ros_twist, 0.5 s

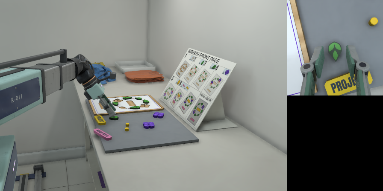R 478 580 50, 55 -13 -82, -23 -97 0, 36. Base. Camera 252 -558 476, 29 91 -30, 95 -30 2

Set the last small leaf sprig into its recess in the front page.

twist: {linear: {x: 0.010, y: -0.002, z: -0.018}, angular: {x: 0.00, y: 0.00, z: 0.01}}
gripper: {position: 0.036}
cmd_vel: {linear: {x: 0.000, y: 0.000}, angular: {z: 0.000}}
